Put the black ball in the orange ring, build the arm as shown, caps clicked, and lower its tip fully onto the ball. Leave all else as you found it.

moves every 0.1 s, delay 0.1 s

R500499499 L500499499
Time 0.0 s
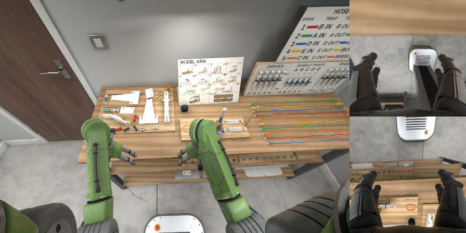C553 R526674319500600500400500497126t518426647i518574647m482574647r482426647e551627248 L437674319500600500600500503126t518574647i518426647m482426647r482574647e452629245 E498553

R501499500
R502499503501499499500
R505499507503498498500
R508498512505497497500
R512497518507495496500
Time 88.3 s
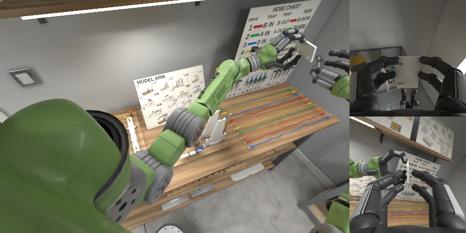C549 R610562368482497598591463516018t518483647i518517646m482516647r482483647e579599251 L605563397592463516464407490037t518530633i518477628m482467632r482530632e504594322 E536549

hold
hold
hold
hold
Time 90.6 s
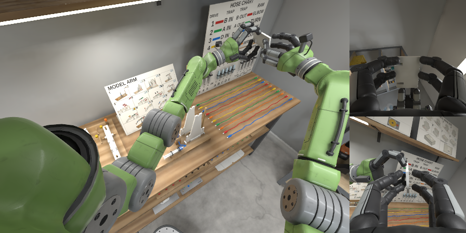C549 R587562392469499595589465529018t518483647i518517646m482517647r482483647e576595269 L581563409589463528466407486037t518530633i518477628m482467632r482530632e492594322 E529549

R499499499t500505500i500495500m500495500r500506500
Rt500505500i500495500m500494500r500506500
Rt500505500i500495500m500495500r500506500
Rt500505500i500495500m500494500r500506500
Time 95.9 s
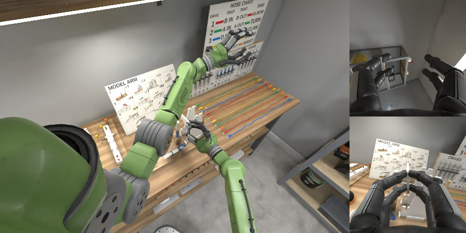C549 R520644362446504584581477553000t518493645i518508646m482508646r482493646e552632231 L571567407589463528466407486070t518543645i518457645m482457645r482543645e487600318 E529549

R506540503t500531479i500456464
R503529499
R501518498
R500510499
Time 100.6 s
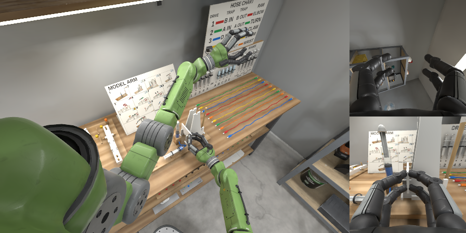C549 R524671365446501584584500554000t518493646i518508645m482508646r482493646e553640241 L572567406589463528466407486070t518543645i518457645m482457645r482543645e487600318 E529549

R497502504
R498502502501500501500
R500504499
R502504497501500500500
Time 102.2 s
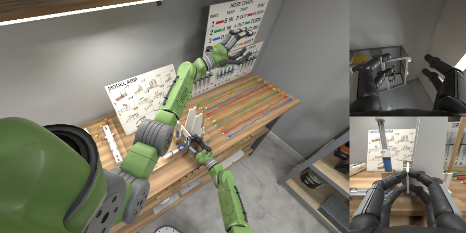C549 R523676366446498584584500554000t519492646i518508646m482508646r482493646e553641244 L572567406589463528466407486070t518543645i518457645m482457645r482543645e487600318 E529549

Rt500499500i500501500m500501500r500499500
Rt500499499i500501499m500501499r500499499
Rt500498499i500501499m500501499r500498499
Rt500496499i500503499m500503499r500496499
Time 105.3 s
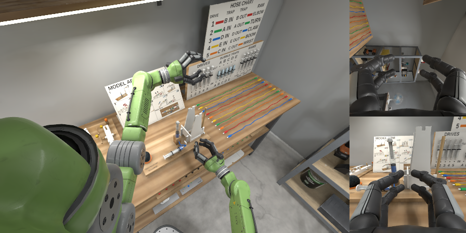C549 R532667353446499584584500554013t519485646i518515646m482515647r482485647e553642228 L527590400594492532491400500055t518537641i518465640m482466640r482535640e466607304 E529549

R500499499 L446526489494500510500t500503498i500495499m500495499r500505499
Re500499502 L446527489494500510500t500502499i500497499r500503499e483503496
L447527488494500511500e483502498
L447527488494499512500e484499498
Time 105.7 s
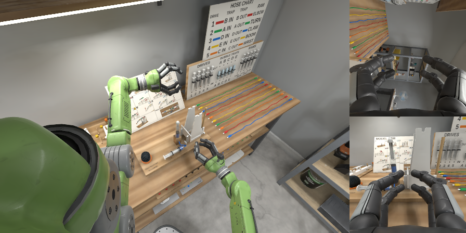C549 R532667352446499584584500554013t519485646i518515646m482515647r482485647e554642228 L504603396594508533505401509059t518538639i518463639m482463639r482537639e459608300 E529549

L446527488493498512500
L446527488493498512500
L447527488493499512500
L447527488493499512500
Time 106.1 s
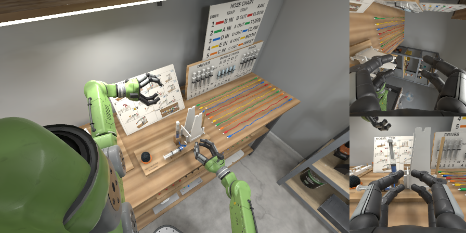C549 R532668352446499584584500554013t519485646i518515646m482515647r482485647e554642228 L480616392590527534521404519060t518538639i518462639m482462639r482538639e452608299 E529549

L447527488493498513500
L447527488492497514500
L447528489492497514500
R501499498 L447528489492497514500
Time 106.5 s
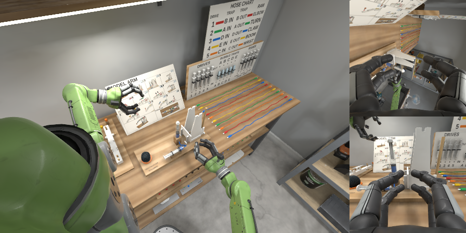C549 R533668352446499584584500554013t519485646i518515646m482515647r482485647e554642228 L457628387583546533537412529061t518538639i518462639m482462639r482538639e445605300 E529549

L447528489492497514500
L448528489492497515500
R500499499 L448529490492496516500
L448529491492496516500
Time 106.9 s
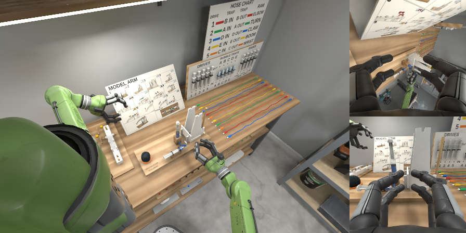C549 R533668352446499584584500554013t519485646i518515646m482515647r482485647e554642228 L434641383571564530551425541061t518538639i518462639m482462639r482538639e437603303 E529549

L448529491491496516500
L448529492491495517500
L448529493492495518500
L448530493492496518500
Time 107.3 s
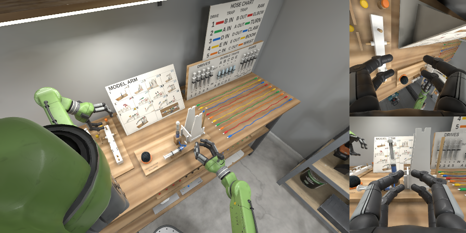C549 R533667352446499584584500554013t519485646i518515646m482515647r482485647e554642228 L411655379553581524563444553061t518538639i518462639m482462639r482538639e429604306 E529549

L449530494492496518500
Re500499501 L449530495492495518500e487510511
Re500498501 L451528495493495518500e488509510
L456526495494496516500
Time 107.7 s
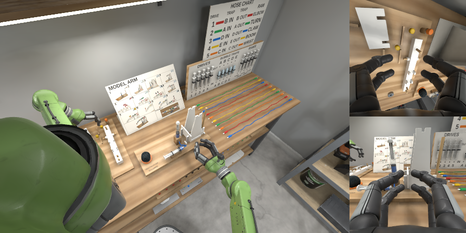C549 R533667352446499584584500554013t519485646i518515646m482515647r482485647e554641228 L389669377531594515571467563061t518538639i518462639m482462639r482538639e422606311 E529549

L471516496496498512500
L486507498498499507500
hold
L499499499
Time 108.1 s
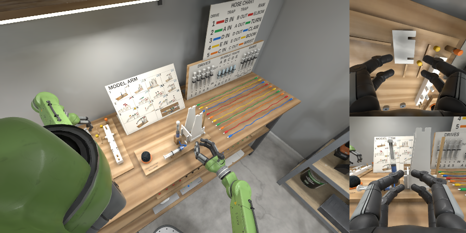C549 R533667352446499584584500554013t519485646i518515646m482515647r482485647e554640228 L375677375516598509572483567061t518538639i518462639m482462639r482538639e419606314 E529549

L500500498
hold
hold
hold
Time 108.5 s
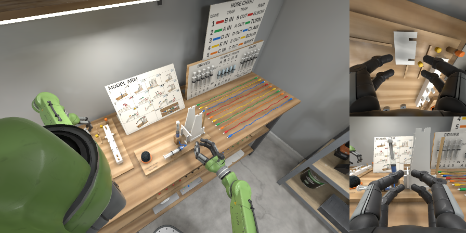C549 R533667352446499584584500554013t519485646i518515646m482515647r482485647e554640228 L375677376514599509572483567061t518538639i518462639m482462639r482538639e419606314 E529549

hold
hold
L501498499
R501500499
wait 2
R501499498
hold
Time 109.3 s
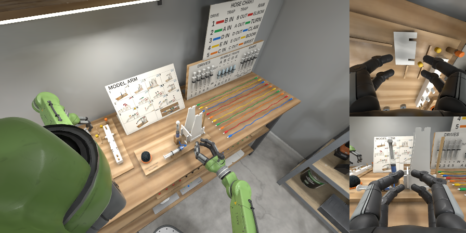C549 R533667352446499584584500554013t519485646i518515646m482515647r482485647e554640228 L375677376514599509572484567061t518538639i518462639m482462639r482538639e419606314 E529549

L501503497502500500500
L502514496504500499500
L502522496505500499500
L501523497
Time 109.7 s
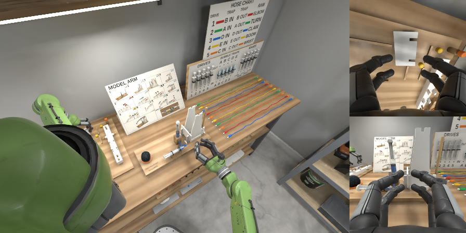C549 R533667352446499584584500554013t519485646i518515646m482515647r482485647e554640228 L375680375515598512572481567061t518538639i518462639m482462639r482538639e419608313 E529549

L500517498
L500507499
hold
hold
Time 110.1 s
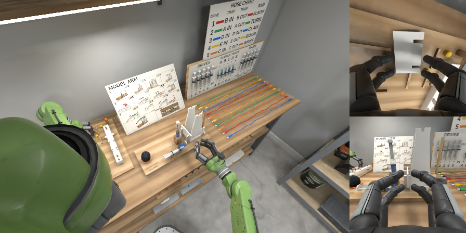C549 R533667352446499584584500554013t519485646i518515646m482515647r482485647e554640228 L375687375515598514572480566060t518538639i518463638m482463638r482538639e419610312 E529549

L502502499t500496495i500505493m500504493r500495493
L502503499t500489492i500510492m500510492r500489492
L501502499t500488493i500511493m500511493r500488493
L501500499t500493497i500498501m500499501r500502501
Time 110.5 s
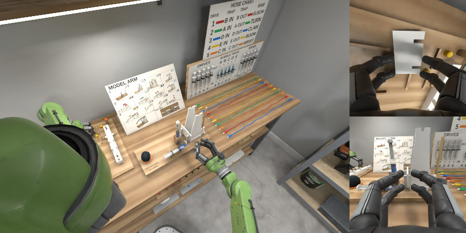C549 R533667352446499584584500554013t519485646i518515646m482515647r482485647e554640228 L375688375515598514572480566050t518534634i518467633m482467633r482533634e419611312 E529549

L501500498t500502504i500501500m500502500r500498500
Lt500500504i500506499m500506499r500494499
Lt500498503i500511497m500511497r500491498
Lt500496500i500508498m500508498r500491497
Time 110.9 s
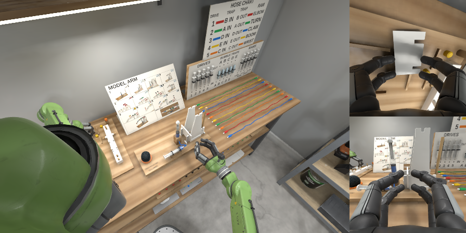C549 R533667352446499584584500554013t519485646i518515646m482515647r482485647e554640228 L375688375515598514572479566049t518533636i518468632m482468633r482533633e419611313 E529549

Lt500491495i500509496m500509496r500491495
Lt500489490
hold
Li500506499m500505499
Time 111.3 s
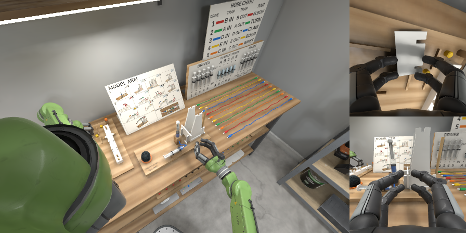C549 R533667352446499584584500554013t519485646i518515646m482515647r482485647e554640228 L375688375515598514572479566047t519536636i518473630m482474630r482521628e419611312 E529549

R503495500t500498500i500502500m500502500r500498500 L501495499
R514476505500499503500 L502482498
R526456510501498505500i500502500 L505468498501502500500
R533448513501497506500e509494516 L519461498503508499500
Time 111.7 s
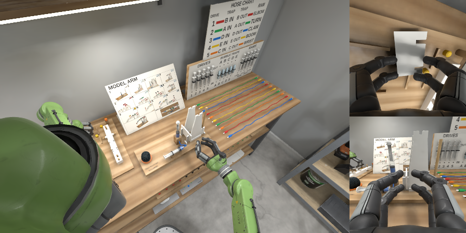C549 R536663353446498584584501554016t519484646i518516646m482516647r482484647e555640229 L376685375515598514572479566049t519536633i518472631m482473631r482520627e420611312 E529549

R534447514501496506500e511494520 L535460498505515499500e521506487
R533446514501497506500e507495513 L545462497507519499500e525510485
R533446514501497506500e515488523 L549464498508521498500e513506492
R533446514501496506500e510491516 L550464498509522498500e523502487
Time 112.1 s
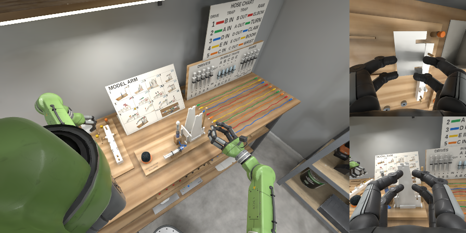C549 R549640360443492581581508558017t519483646i518517646m482517647r482483647e559638236 L388670375518597518583475550049t519536633i518472631m482473631r482520627e429614306 E529549

R532446514500496506500 L550464499510521499500
R532447513500496506500 L552466500509521499500
R533445513501497505500 L552466501510522500500
R532447514501497505500 L552467502511522500500
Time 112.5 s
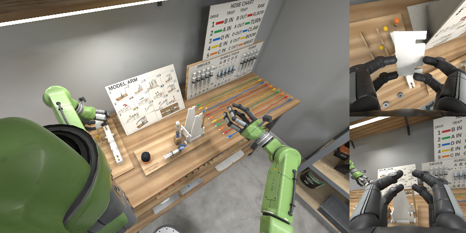C549 R563617366439486578576515563017t519483646i518517646m482517647r482483647e567632248 L410655375524594525594471518049t519536633i518472631m482473631r482519627e440615299 E529549

R532446514501496506500 L552467504511522500500
R532446513500496506500 L552468505512522501500e516500495
R532447513500497505500 L553470506513522501500
R529453511500498504500e522460522 L553470507514522502500e508501499
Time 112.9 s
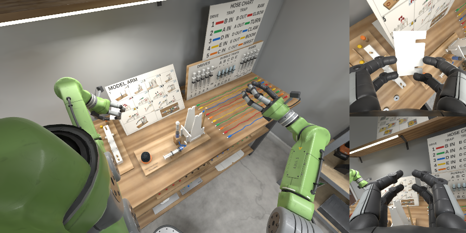C549 R577593373436480574571521567017t519483646i518517646m482517647r482483647e578621261 L432640377531590532595474482049t519536633i518471631m482473631r482519627e448614295 E529549

R524459509500498504500 L554470508515522503500
R515474504 L554472508515522503500
R507488501500500501500 L554473509516522503500
R502495500 L554472510517522504500
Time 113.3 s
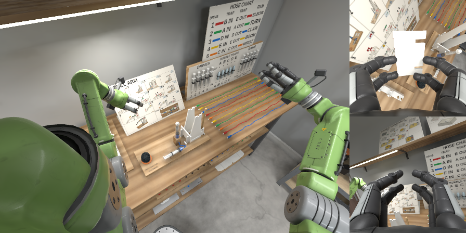C549 R587578377434477572567525570017t519483646i518517646m482517647r482483647e586608269 L455630382537584540585486449049t519536633i518471631m482473631r482519627e454617294 E529549

R501497499 L554473511518521505500
L554474511519521505500
L554474511519521506500
Re500499501 L553473510520520506500e515506515
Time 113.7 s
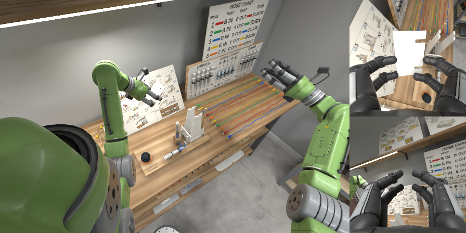C549 R588577378434476572567525570017t519483646i518517646m482517647r482483647e587607270 L479618387545576547564510424049t519536633i518471631m482473631r482519627e460618297 E529549

L553473510521519507500
L553473509522519508500
L553473508523519508500
L553473507524518508500
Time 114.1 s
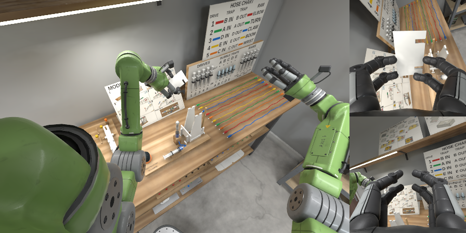C549 R588575378434476572567525570017t519483646i518517646m482517647r482483647e587606269 L502605392551566555537541416049t519536633i518471631m482473631r482519627e467618303 E529549

L553472506524517509500
L553471505525516510500
L553471504526515510500
L552471503526514510500
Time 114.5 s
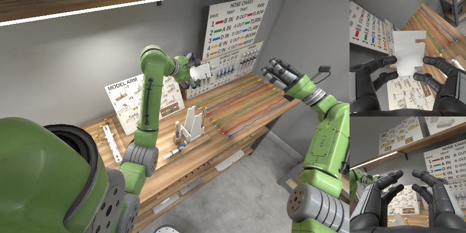C549 R588575377434476572567525570017t519483646i518517646m482517647r482483647e586606269 L525593396558553561508571431049t519536633i518471631m482473631r482519627e476618308 E529549

L552470502527514511500
L552470501527513511500
L551470501527511511500
L548471500527509511500
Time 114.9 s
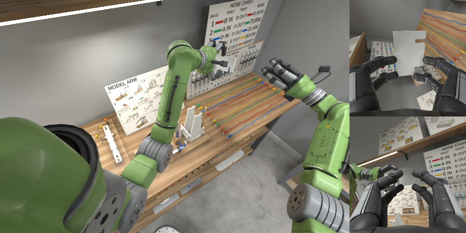C549 R588575377434476572567525570017t519483646i518517646m482517647r482483647e586606269 L549581398564539567482591464049t519536633i518471631m482473631r482519627e487616312 E529549

L543474499525508510500
L527482499516505507500
L510492499507502503500
L501497499
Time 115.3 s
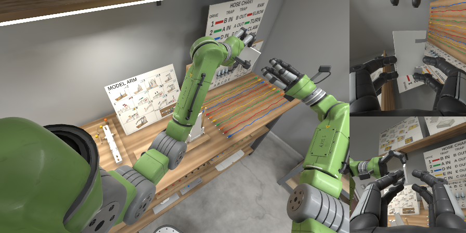C549 R587576377434476572567525570017t519483646i518517646m482517647r482483647e586606269 L566570399567526570466594498049t519536633i518471631m482473631r482519627e497612313 E529549

R497499499 L499499500501500499500
hold
L499500499
hold
